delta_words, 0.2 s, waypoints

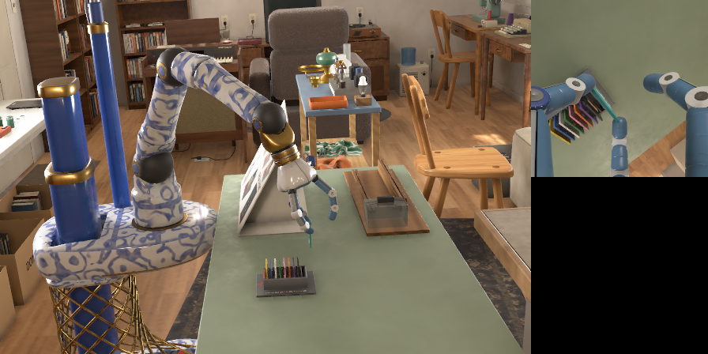R 76 593 1418, 36 92 -14, 48 -31 -82, 57, tips 0 -37 147, 31 18 147, -31 18 146. Base. Camera 721, -2 32 95, 100 6 0

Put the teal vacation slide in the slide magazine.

R left 11 down 4 near 31 tipnear 1 tipright 1 close 2t500502500i500500500m501498500 B500500500
